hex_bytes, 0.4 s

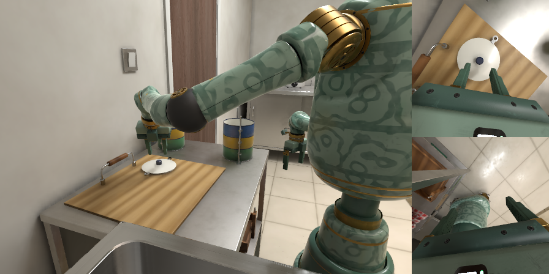R 413 479 1041, 0 100 0, 81 0 59, 110. L -177 323 819, 0 94 33, 100 -1 2, 44. Base. Camera 1251, 0 31 95, 100 0 0

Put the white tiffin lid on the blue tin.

8008008008008008000007F17E4839800800800999800800800
